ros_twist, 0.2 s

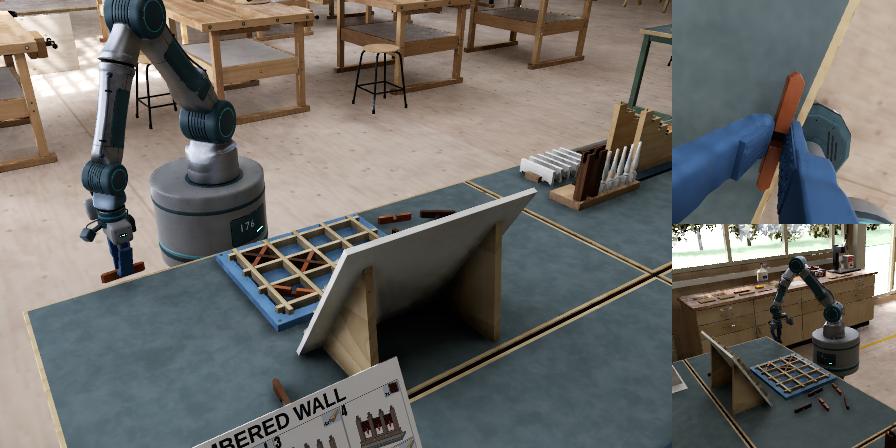R 129 -425 35, -2 1 -100, -95 31 2, 11. Base. Camera 1267 -1145 825, -50 72 -47, 82 57 0

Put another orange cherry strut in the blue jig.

twist: {linear: {x: 0.083, y: 0.089, z: 0.100}, angular: {x: -0.02, y: 0.00, z: 0.17}}
gripper: {position: 0.000}
cmd_vel: {linear: {x: 0.000, y: 0.000}, angular: {z: 0.00}}
